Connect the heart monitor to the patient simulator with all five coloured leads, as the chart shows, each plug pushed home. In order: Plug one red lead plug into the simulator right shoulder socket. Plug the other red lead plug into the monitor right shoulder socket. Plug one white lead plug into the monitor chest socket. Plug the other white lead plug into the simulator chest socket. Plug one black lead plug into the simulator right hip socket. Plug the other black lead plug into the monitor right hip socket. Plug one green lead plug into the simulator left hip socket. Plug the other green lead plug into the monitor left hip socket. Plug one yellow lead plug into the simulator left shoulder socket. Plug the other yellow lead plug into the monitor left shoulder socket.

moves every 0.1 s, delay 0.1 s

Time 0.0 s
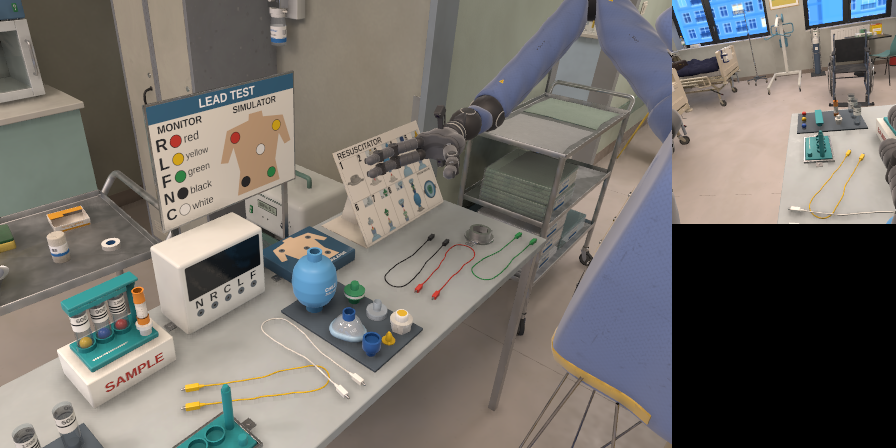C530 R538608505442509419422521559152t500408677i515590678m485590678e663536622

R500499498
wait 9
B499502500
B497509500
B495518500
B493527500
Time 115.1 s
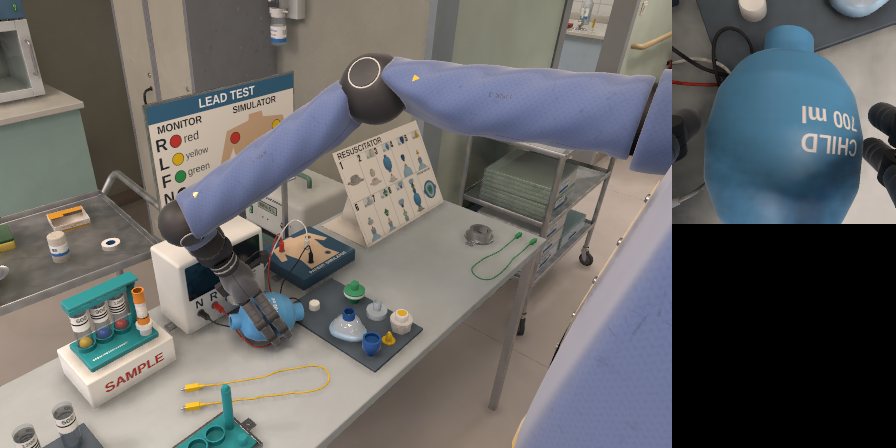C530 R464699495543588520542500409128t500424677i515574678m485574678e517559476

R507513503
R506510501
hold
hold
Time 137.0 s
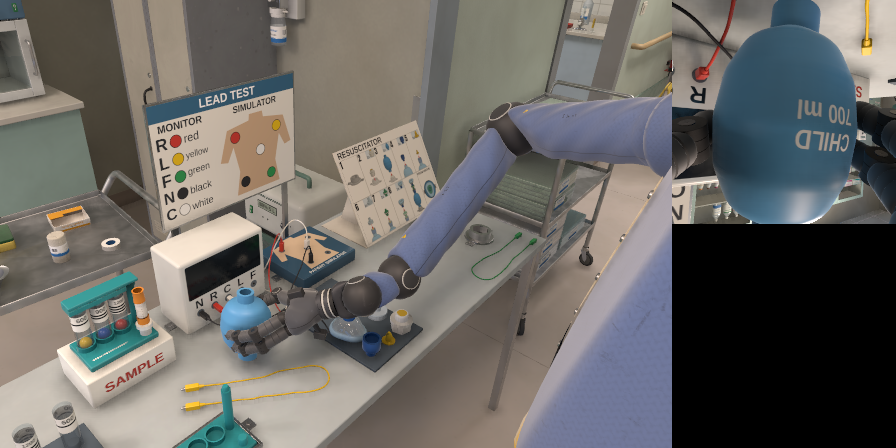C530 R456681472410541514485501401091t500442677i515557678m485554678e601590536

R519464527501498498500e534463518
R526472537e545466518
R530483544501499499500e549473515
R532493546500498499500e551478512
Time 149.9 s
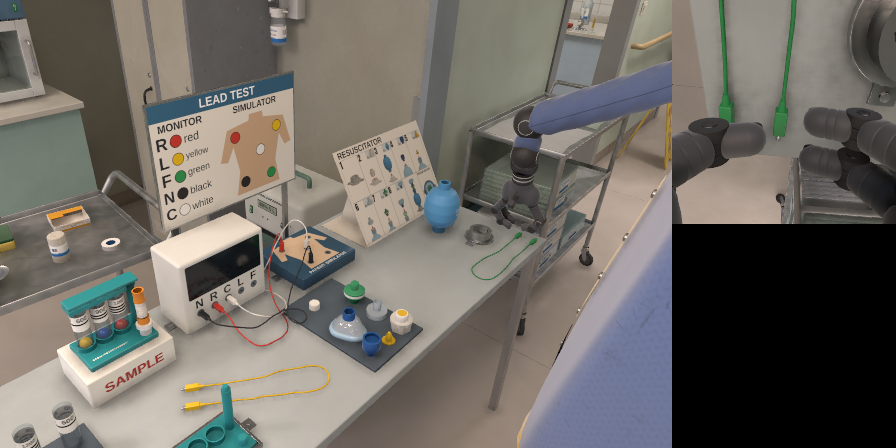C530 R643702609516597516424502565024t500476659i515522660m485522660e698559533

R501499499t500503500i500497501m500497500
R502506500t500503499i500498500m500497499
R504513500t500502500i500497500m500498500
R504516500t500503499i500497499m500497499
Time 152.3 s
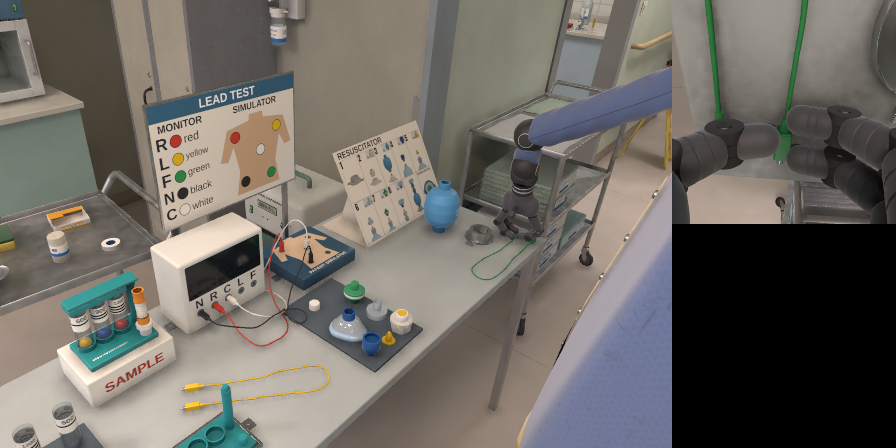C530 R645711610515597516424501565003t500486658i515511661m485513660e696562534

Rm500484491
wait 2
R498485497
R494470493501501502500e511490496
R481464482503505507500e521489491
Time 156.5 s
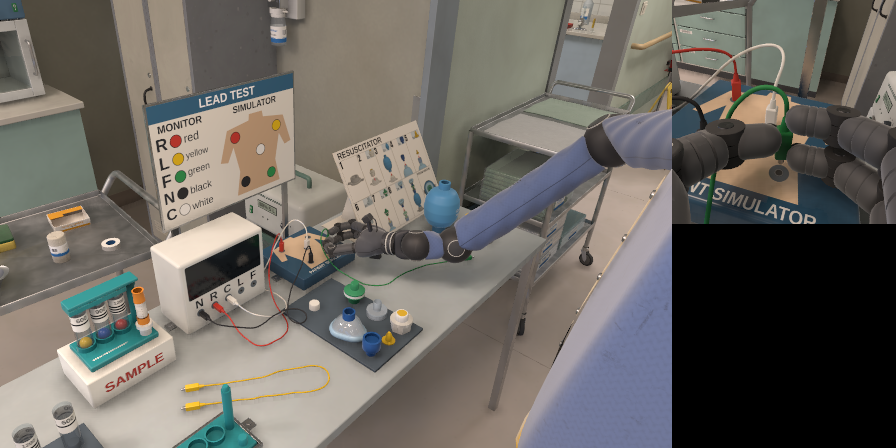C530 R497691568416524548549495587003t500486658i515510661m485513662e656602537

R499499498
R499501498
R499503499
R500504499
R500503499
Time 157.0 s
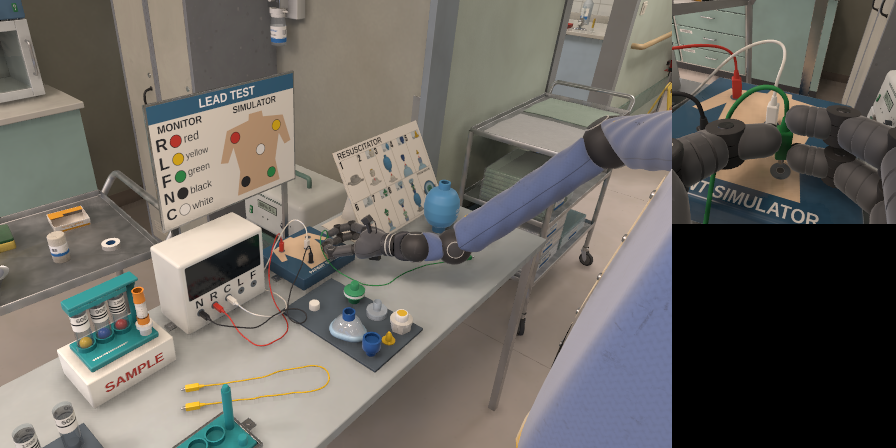C530 R497693567416524548548495587003t500486658i515510661m485513662e655603536

R500503499
R500503499500501500500
R500504499
R500504498
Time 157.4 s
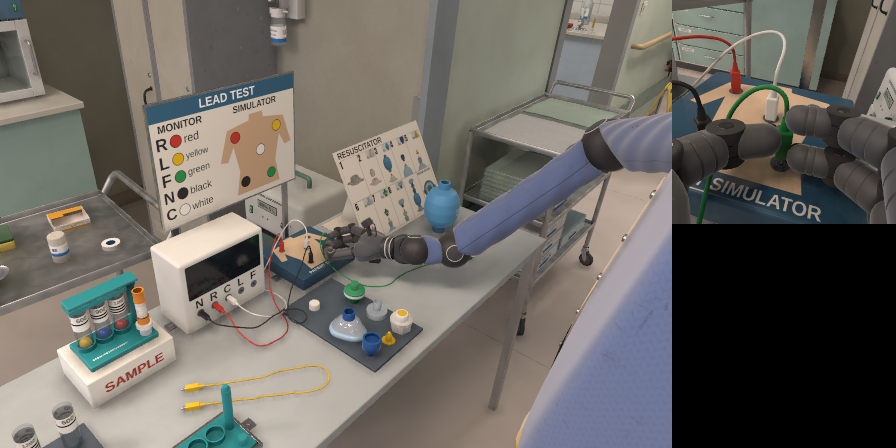C530 R497695568416524549549495587003t500487658i515510661m485513662e655604536

R500505498t500513493i500488493m500486493
R500506498t500515491i500487492m500485491
R500507498t500516490i500486491m500483491e495502500
R500508498t500517489i500485490m500483490
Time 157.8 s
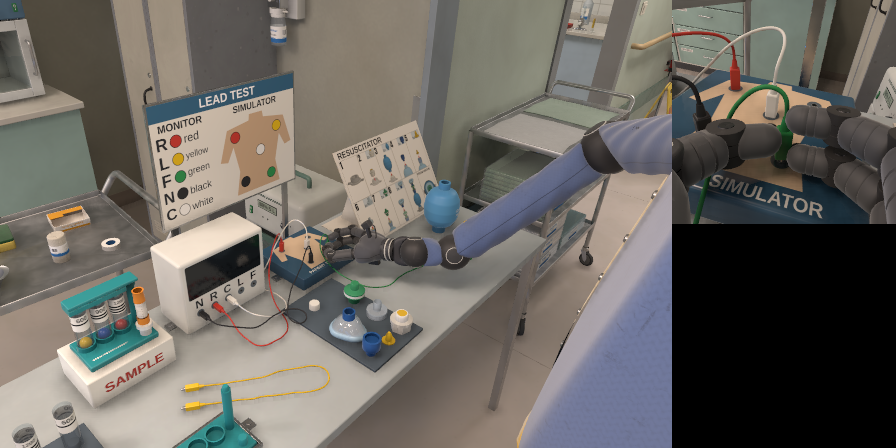C530 R497695568416524549549495587003t500487658i515510661m485513662e654605536

R500510499
R500509499
R500499499500500500500
hold
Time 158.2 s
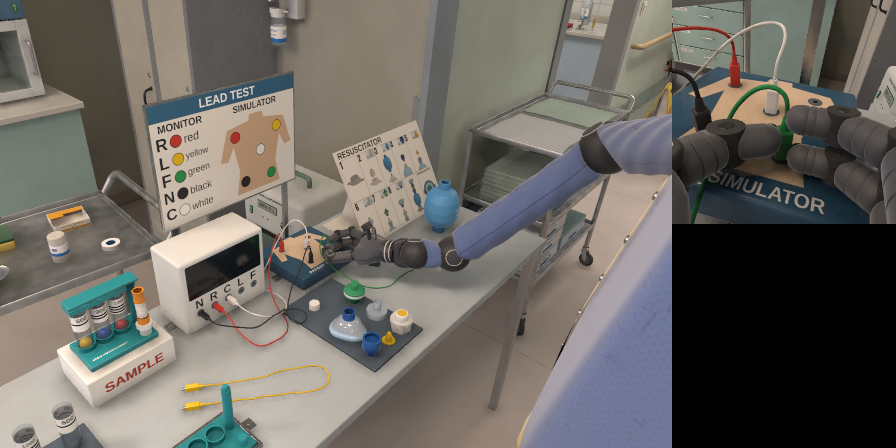C530 R497697568416524549549495587003t500487658i515511661m485513662e653606536

hold
hold
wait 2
R499499498500500499500
Rt500513492i500489492m500486492
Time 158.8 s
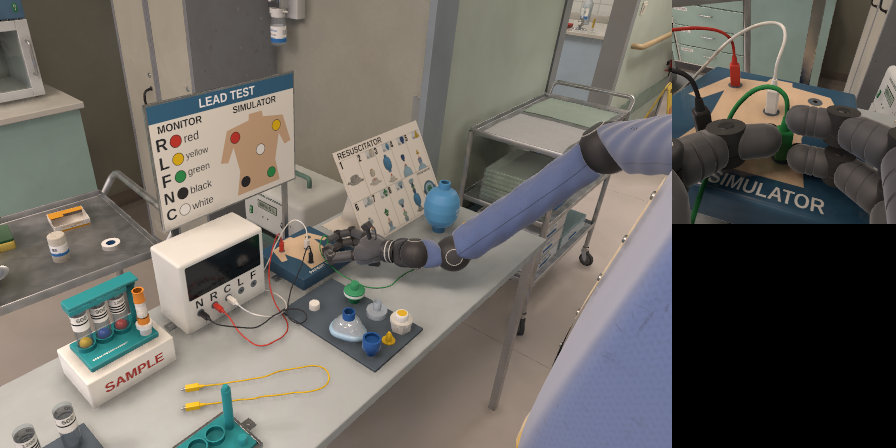C530 R497697568416524549549495587003t500487658i515511661m485513662e654605536

Rt500502497i500499496m500496496
Rt500494500i500508498m500505498
Rt500491501i500510499m500507499
Rt500490502i500509501m500507500
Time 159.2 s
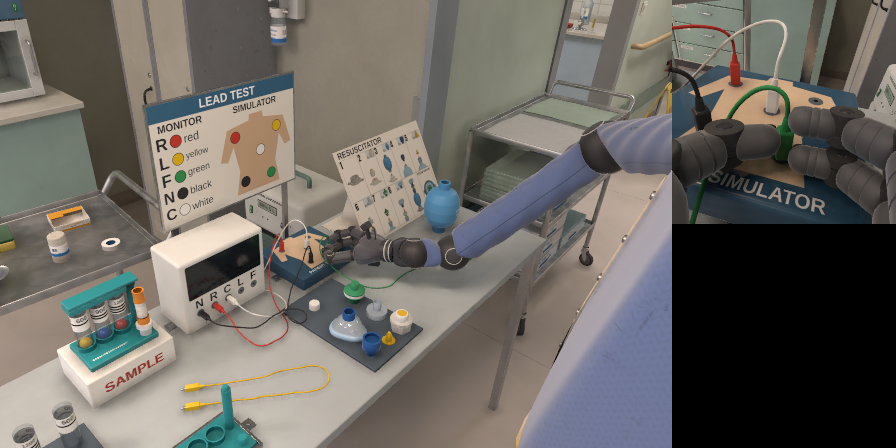C530 R496697567416525549549495587008t500484657i515514659m485515660e654605536

Rt500496501i500504501m500504500
Rm500501500
hold
hold
R500498499
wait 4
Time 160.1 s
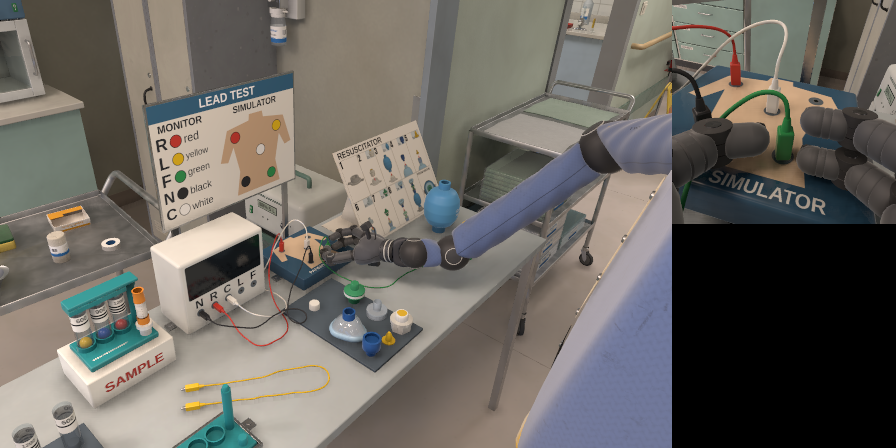C530 R497697567416525549549495587019t500478659i515520660m485520660e654605536

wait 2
R513490492501499495500
R526484487501498489500t500498500i500502500m500502500e528472507
R539481490501497484500e538458508
R547483495500497480500t500498500i500502500e544453506
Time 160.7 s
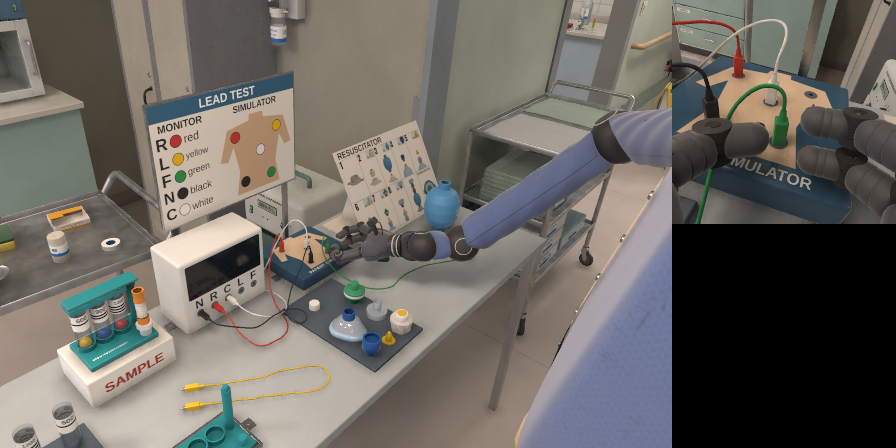C530 R504693564419533548547489588021t500478659i515521660m485521660e660599537

R551485502500496477500e543450504
R551488506500495475500
R551490509499494474500
R552491509498494474500
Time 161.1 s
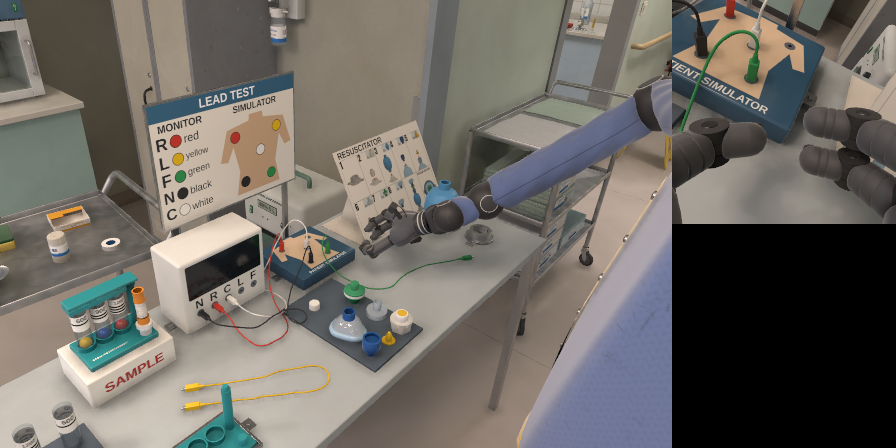C530 R526688565431557544536475590023t500476659i515522660m485522660e677580538

R553493510498494475500e519467498
R553495510497494475500e511471499
R552498510496493474500e505475501
R551501510496492474500e499482502
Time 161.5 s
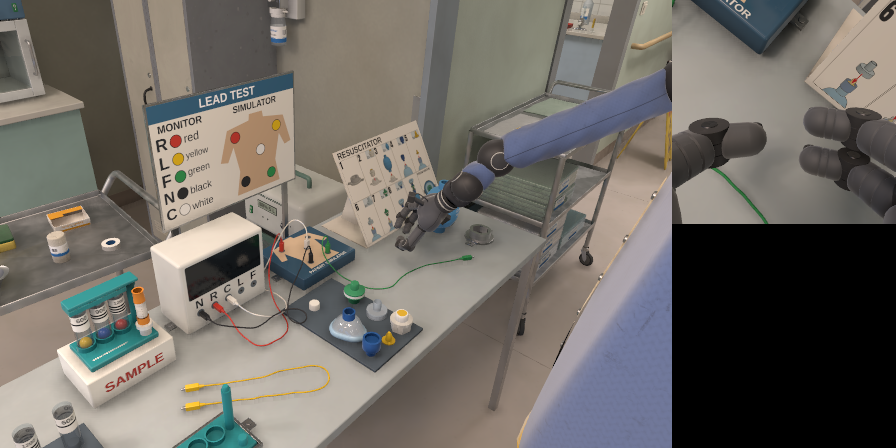C530 R552687570454582535514468594024t500476659i515522660m485522660e689564537

R550504509496492475500e492486503
R551506509495492475500e489487505
R551508509494492476500e485488506
R550510510494492476500
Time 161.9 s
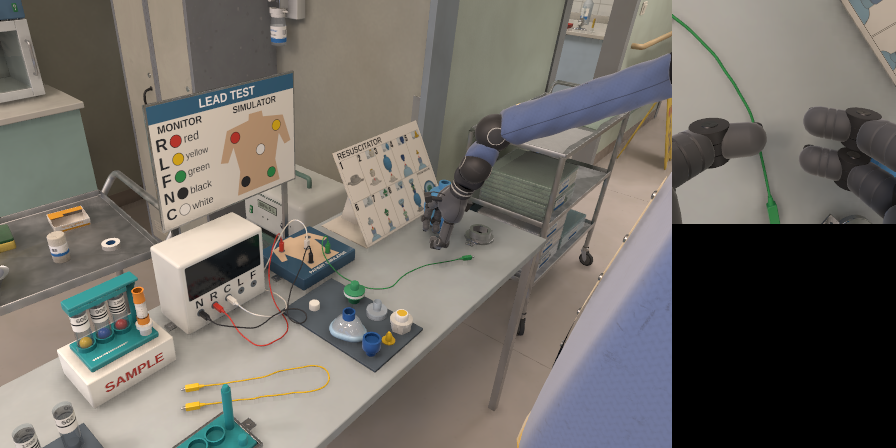C530 R572690573476594525495473596024t500476659i515522660m485522660e689560537

R546513509493491475500
R541515508491490474500
R527517506490490475500
R514516503491491478500
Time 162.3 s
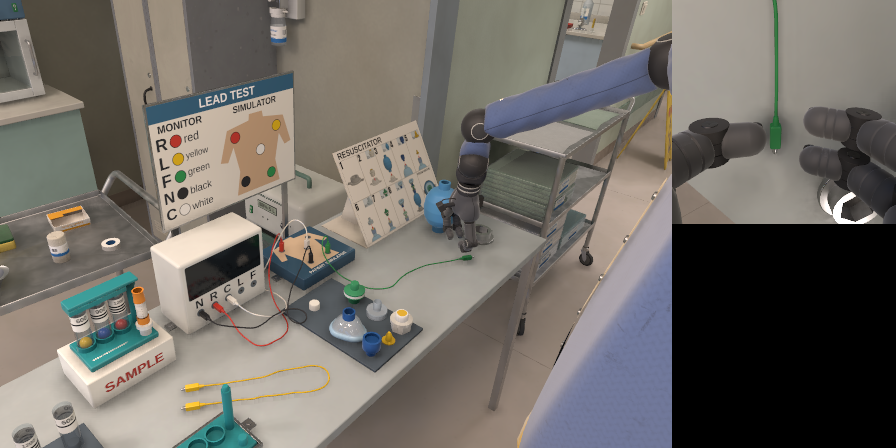C530 R592698576510599510472493596024t500476659i515522660m485522660e673558542

R504509500495494485500e451503509
hold
R501498498
hold
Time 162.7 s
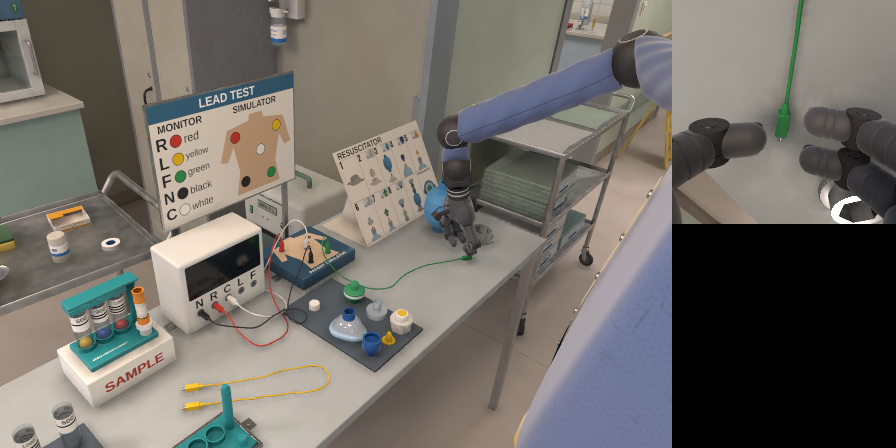C530 R594701577522597506466501594024t500476659i515522660m485522660e663558544

R501500499t500501500
R502507500500501500500t500504499i500498499m500498499
R505514501500503500500t500503500i500497500m500497500
R506518501t500503499i500497499m500497499
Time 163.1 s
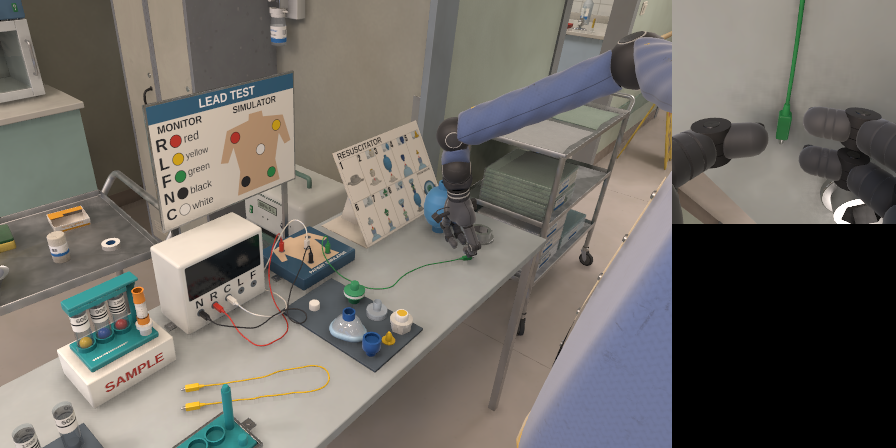C530 R595704577522597506468502595019t500479658i515521660m485521660e661560544

R504516500500501500500t500506497i500495498m500495498
R502513499t500500499i500499500m500499500
R501508498t500498501m500501501
R500503498
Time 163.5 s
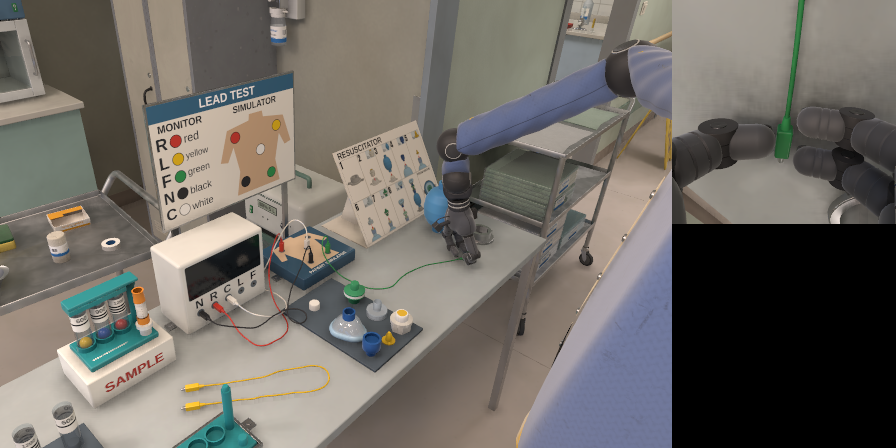C530 R596711577523597505469502595015t500481657i515518659m485518659e660564544

Ri500501501
hold
Rt500504500i500497500m500496500
Rt500505500i500496500m500495500
Ri500495500m500495500
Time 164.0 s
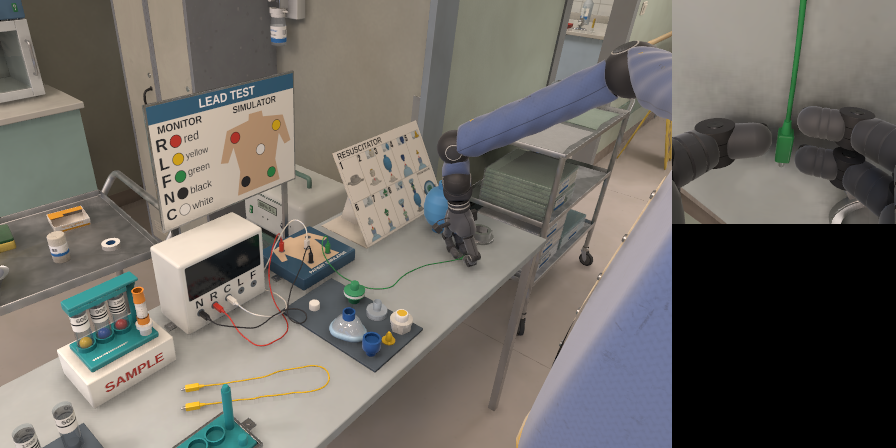C530 R596711577522597506469502595012t500482658i515517660m485517660e660564544

Rt500504500i500496500m500495500
Ri500496500m500495500
Rt500503501i500496501m500495500
Rt500498500i500496500m500501499
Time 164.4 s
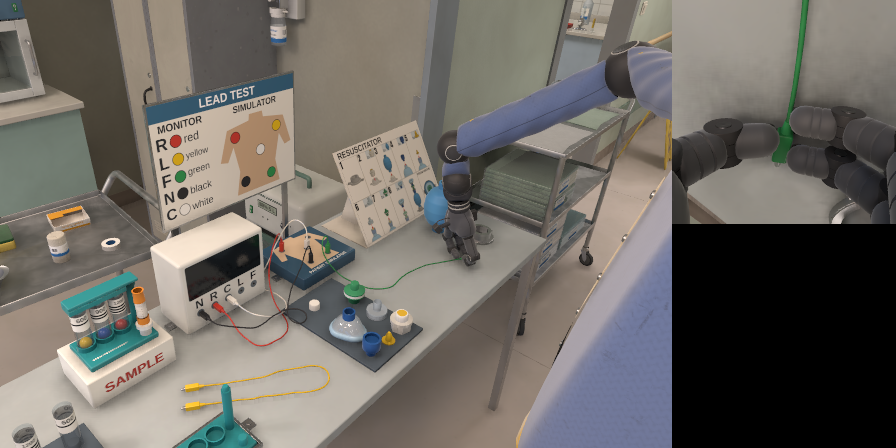C530 R596711577522597506469502595005t500485659i515513660m485513661e660564544

Ri500495500m500501499
Rt500503498i500498498m500497498
Rt500505498i500499499m500496499
hold
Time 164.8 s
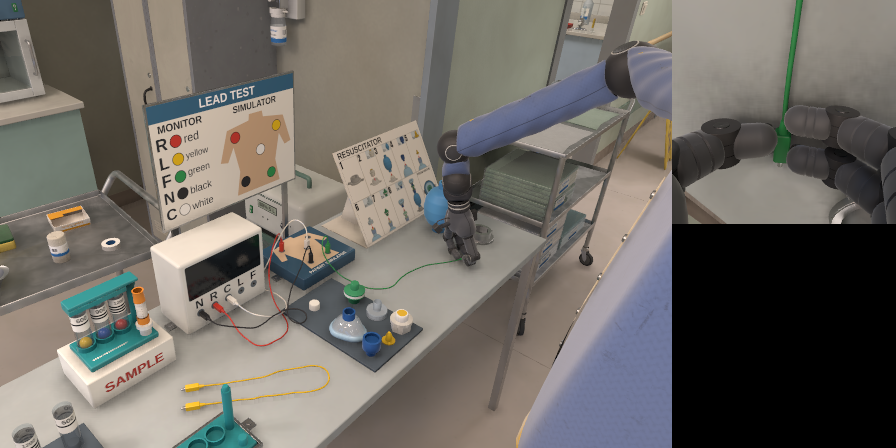C530 R596711577522597506469502595004t500485658i515510660m485513660e660564544

hold
Rm500496499
hold
hold
R500484499e502491500
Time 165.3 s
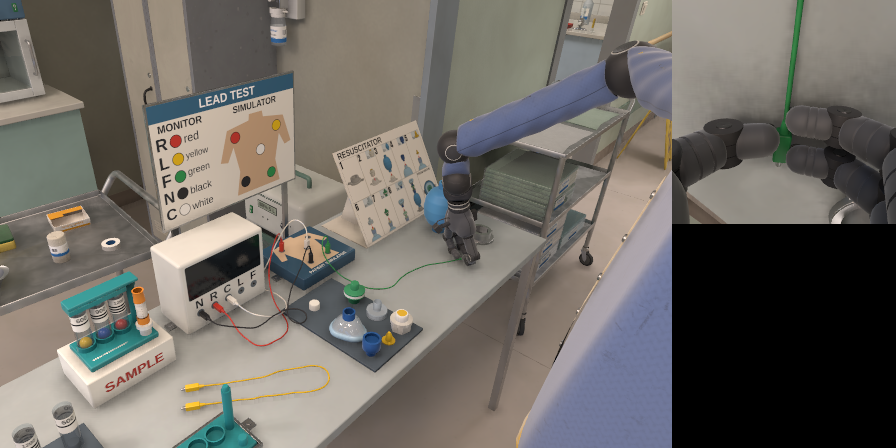C530 R596711577522597506469502595004t500485658i515510660m485513660e660564544

R498467499
R489452501501497502500
R480446502502493503500t500504498i500497498m500495497
R467448505503488505500
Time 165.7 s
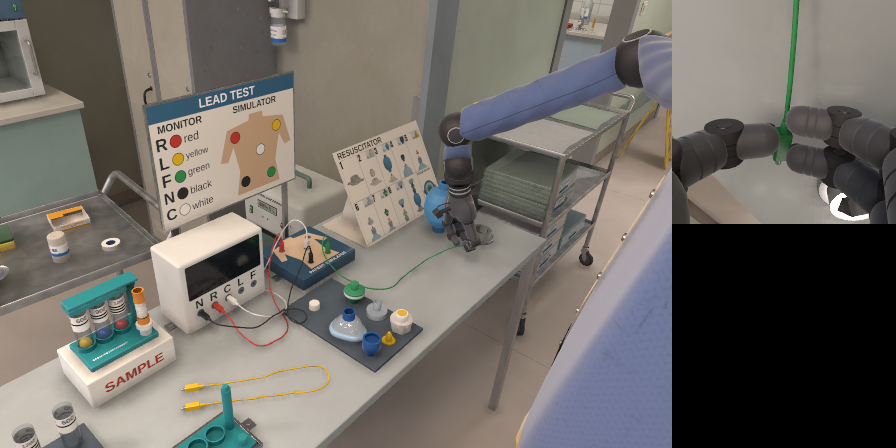C530 R593697578520598508466500594003t500486658i515511660m485513661e664558544

R456455507503484507500
R451460509504482507500t500505497i500496498m500494497e490480501
R450462509505482507500
R449462507506482507500t500506497m500493497
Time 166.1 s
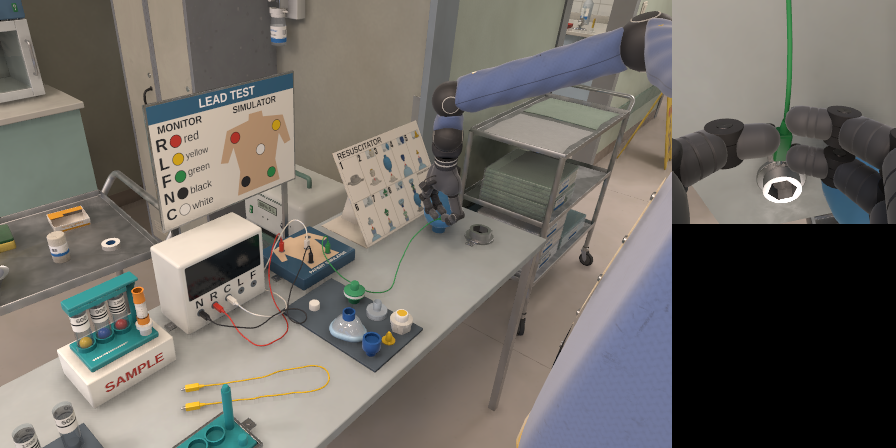C530 R574678582507598516445490583003t500486658i515510660m485513661e663549544

R448463505506481506500
R447466502506481505500t500507496i500495497m500492496e481489502
R445468498506481505500e477489502
R443472493506482504500t500509495i500494496m500491495e474488501
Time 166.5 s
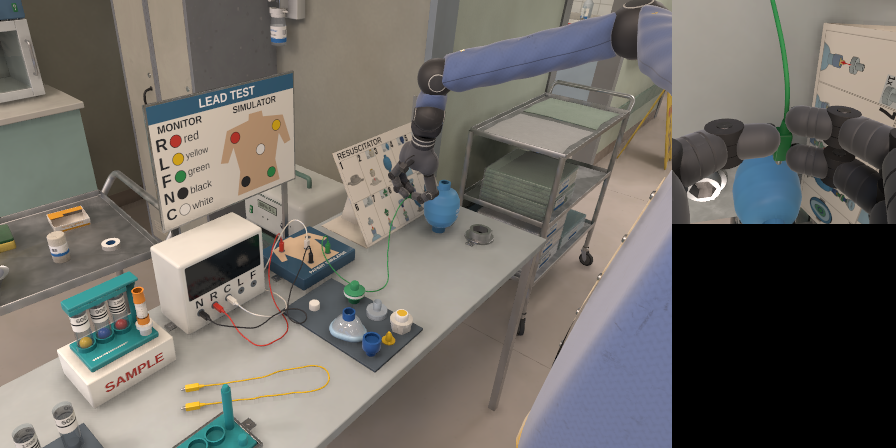C530 R548662585492596525423478560003t500486658i515510660m485513661e654541545

R442476488505482503500e468492501
R441479483504482501500e465492500
R442483480504483501500t500510495i500493496m500490495e460494500
R443487476503483500500e457494498
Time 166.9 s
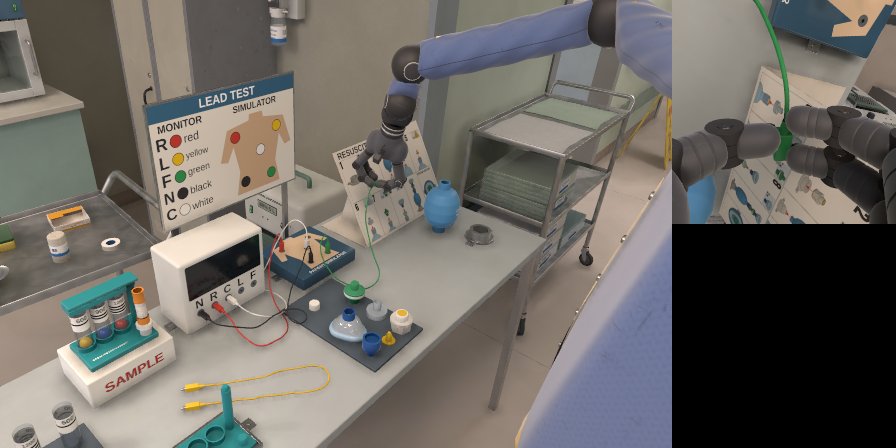C530 R525654581484595528412474539003t500486659i515510660m485513661e643537545

R443490473503483499500t500511494i500492496m500489494e453495496
R445496468503483498500e453500495
R448502464503482498500t500512493i500490495m500488494e453502494
R454512460502481496500e453503492
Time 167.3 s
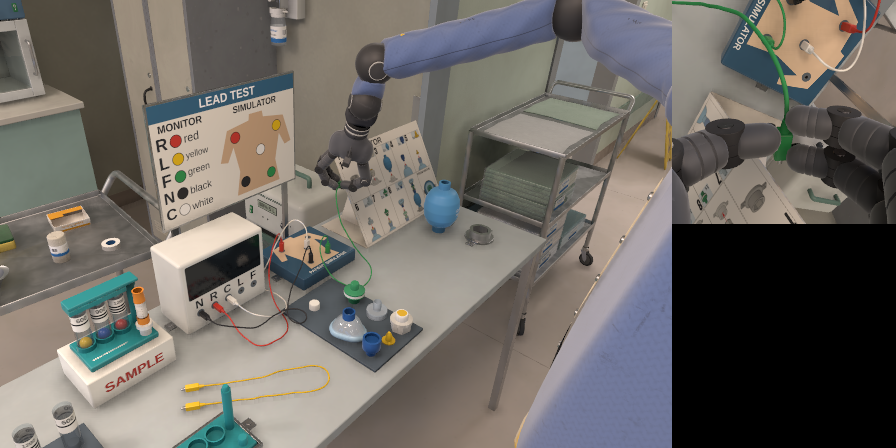C530 R500652569479594527404475515003t500486659i515510660m485513661e623534544

R460520456502481495500t500513492i500490494m500487493e454509491
R468526453502481495500e458513491
R475532452502482495500t500514491i500489493m500486492e460514490
R480536452501483495500
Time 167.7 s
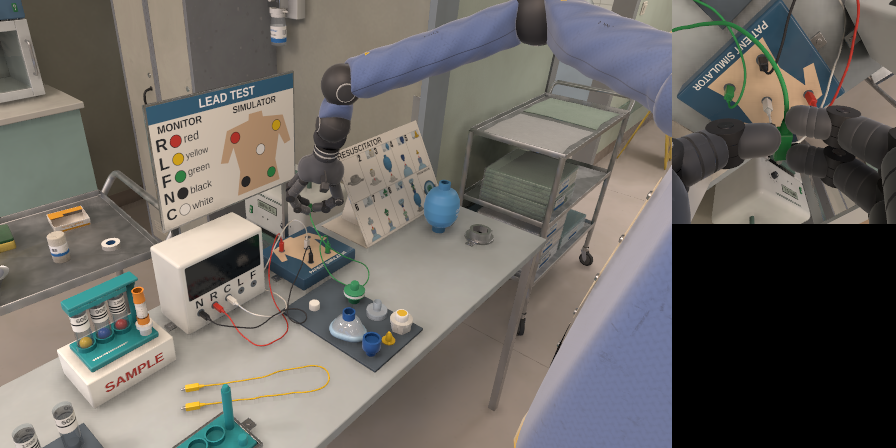C530 R484662551480595524402483486003t500486659i515510661m485513662e602536540

R483538452500484494500
R484538452500484494500t500515490i500488492m500485491e460521486
R483538452501483494500e460521484
R484538452501483495500t500516490i500487492m500484491e461523483
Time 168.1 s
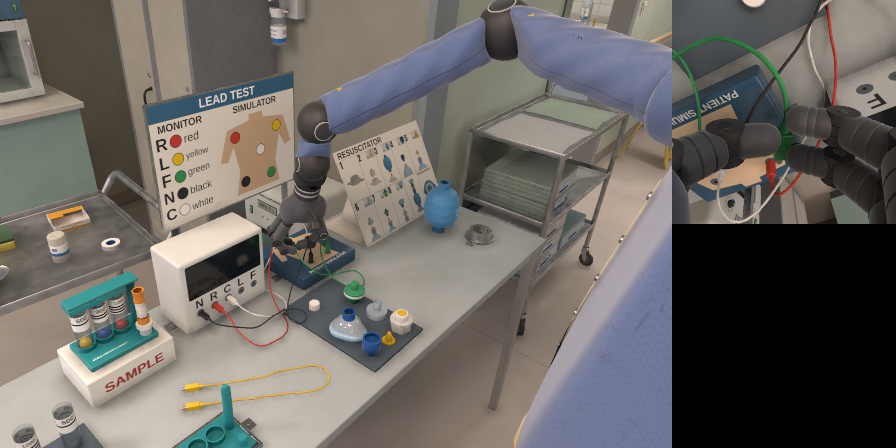C530 R475679531483597520408492462003t500486659i515510661m485513662e585543535

R483538454500482495500e462521481
R479536468501479496500t500517488i500486491m500483490
R475532485503477497500
R476522500503479499500
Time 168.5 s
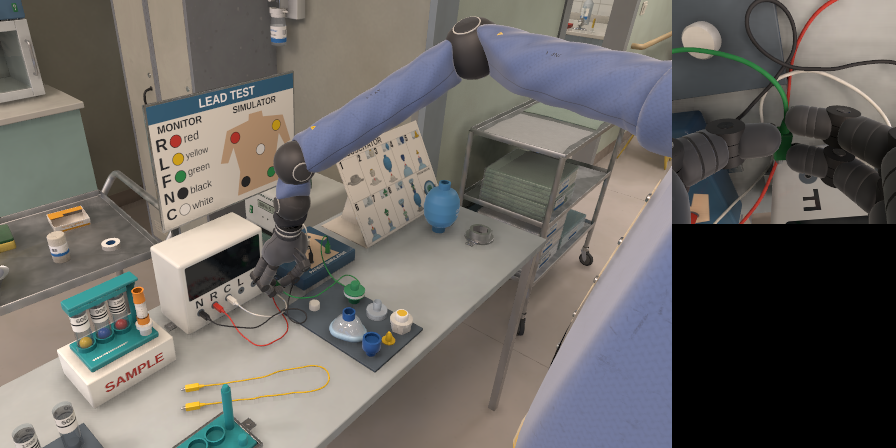C530 R465698515485598516426500433003t500486659i515510661m485513662e565553526

R481511508503484500500
R491503508502491501500
hold
Re503509502
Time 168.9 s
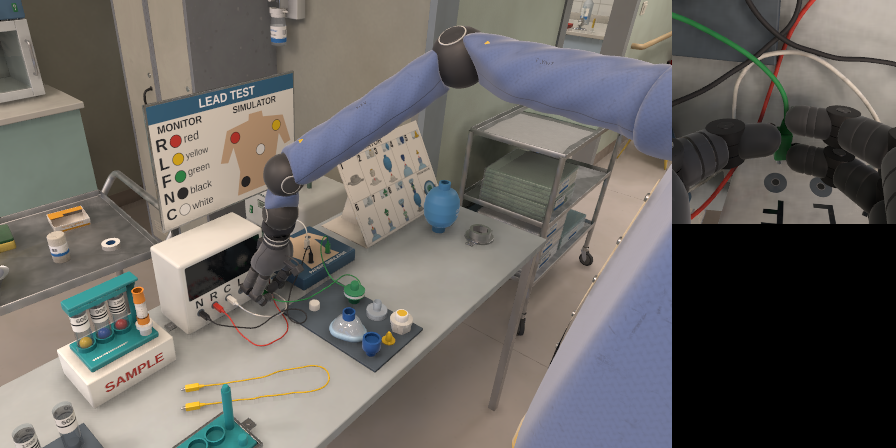C530 R460701518483597516437502422003t500486659i515510661m485513662e562555524

hold
hold
hold
hold
R499498500
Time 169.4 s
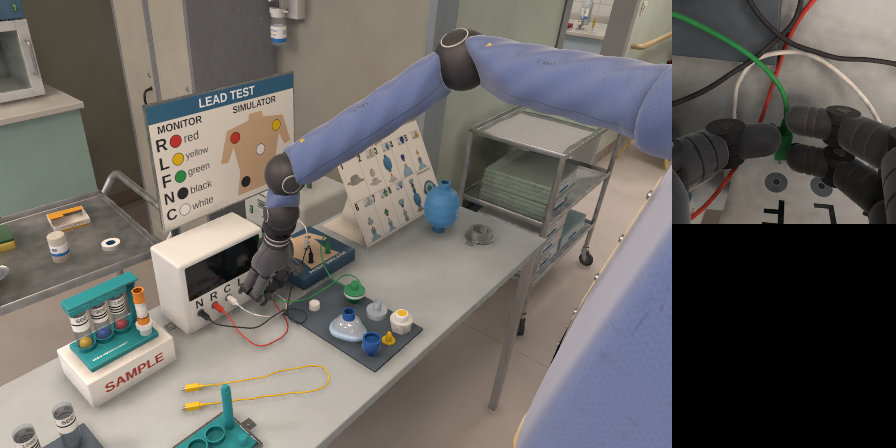C530 R460701518482597517437502423003t500486659i515510661m485513662e563556524

R498497501
R497496501
R497495502500501500500
R497495502
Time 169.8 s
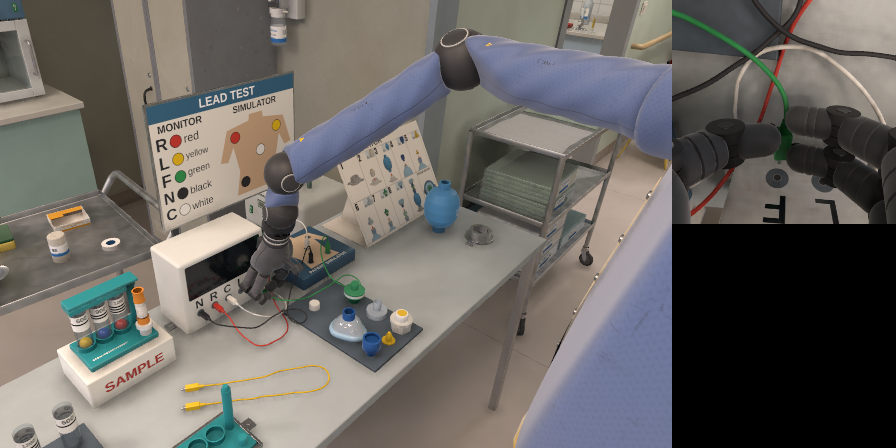C530 R459701518482597516437502423003t500486659i515510661m485513662e563556524

R497496502
R497497502
R496498503
R496498502
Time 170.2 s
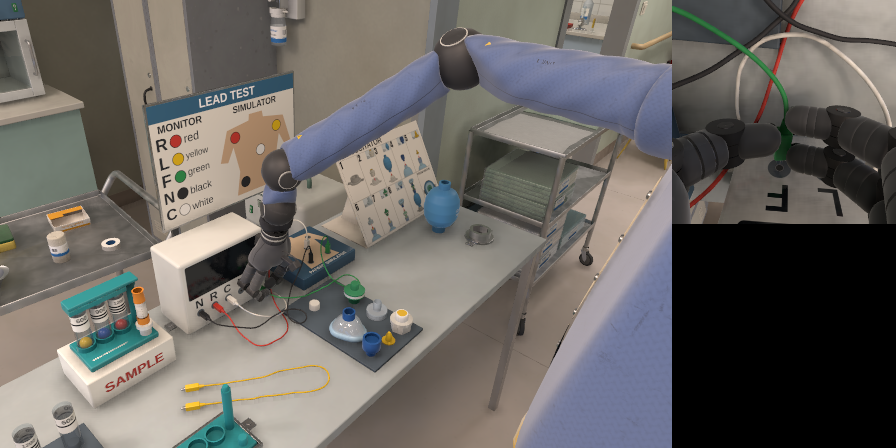C530 R458700520483597516436502423003t500486659i515510661m485513662e562556524

R496499502
R496499502
R496498503
R495499504
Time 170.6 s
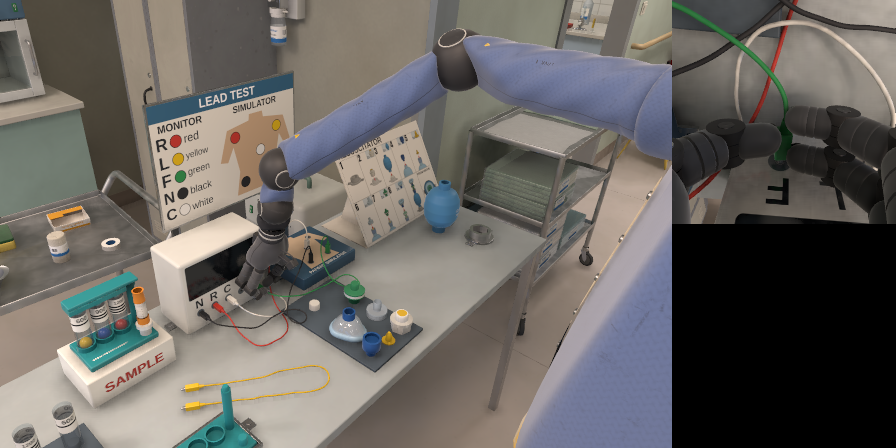C530 R456699521483597516436502423003t500486659i515510661m485513662e561557523

R494499504
R494498505
R493499505
R495498504
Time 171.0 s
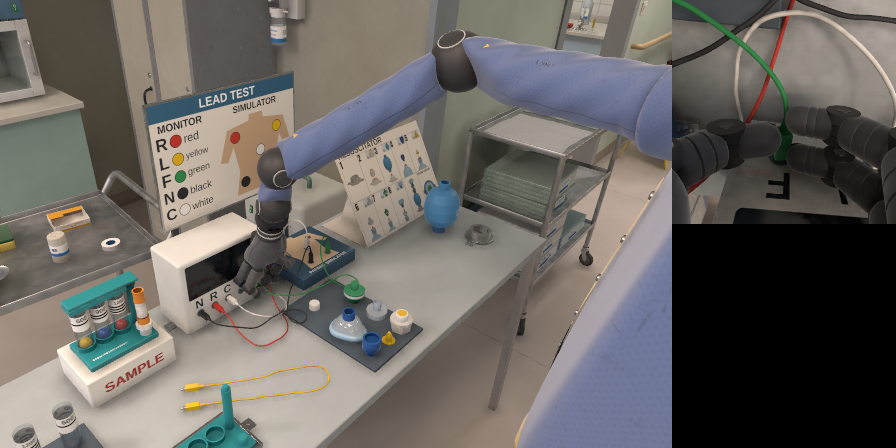C530 R455700522483597516436502423003t500486659i515510661m485513662e561557523

R495498504
R495498504
hold
R500499499
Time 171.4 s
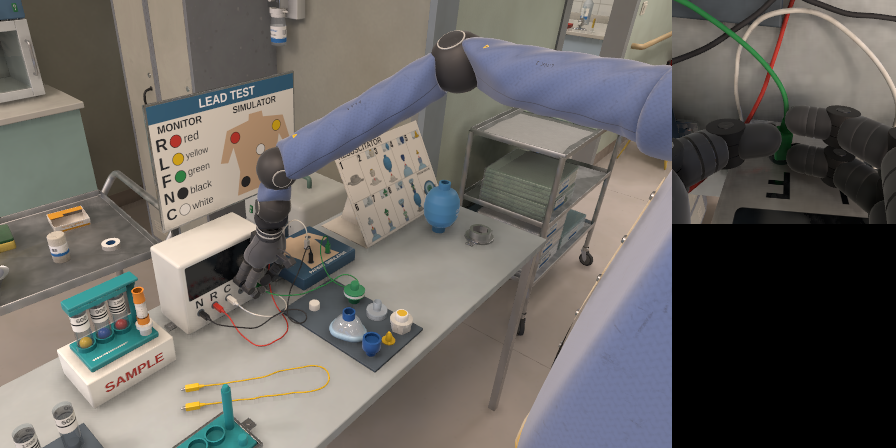C530 R455700522483597516436502423003t500486659i515510661m485513662e560557523

hold
hold
hold
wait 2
R500498499
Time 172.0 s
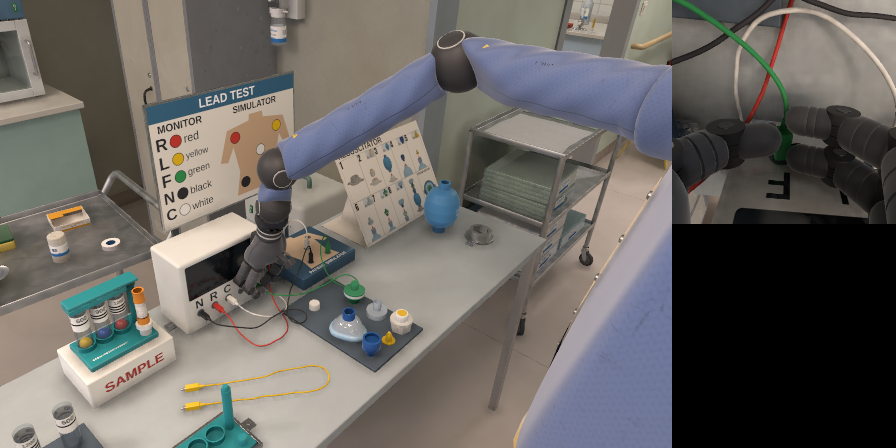C530 R455700522482597517436502423003t500486659i515510661m485513662e561557523

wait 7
Rt500518489
Rt500514491i500489493m500486492
Rt500504496i500498496m500495495
Rt500494499i500507499m500505498
Rt500492500i500510500m500507499
Rt500491502i500510501m500508500
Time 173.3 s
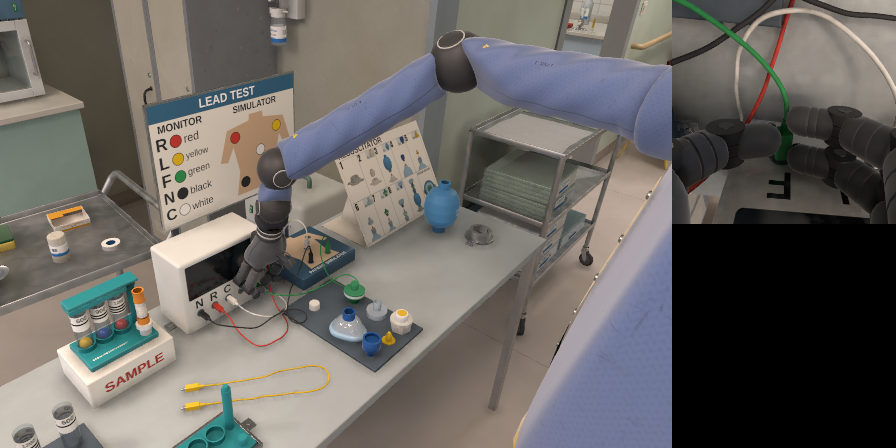C530 R455700522482597517436502423007t500484658i515513659m485515660e561557523

Rt500496501i500505500m500504500
Rt500499500
hold
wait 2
R503486491501499500500
